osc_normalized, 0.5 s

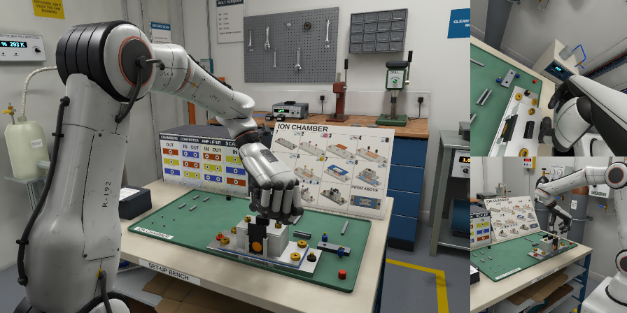R 526 -121 121, -9 8 -99, -36 -93 -5, 11, tips 24 44 154, 25 90 157, 9 62 105, -14 57 94, -30 55 84. Base. Camera -169 -343 491, 88 40 -27, 40 -91 -3

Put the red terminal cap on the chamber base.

[-0.018, -0.449, -0.010, -0.005, 0.092, 0.853, 0.84, 0.000, 0.000, 0.000, 0.000, 0.000, 0.000, 0.000, 0.000, 0.000, 0.000, 0.000, 0.000, 0.000, 0.000, 0.000, 0.000, 0.000, 0.000]
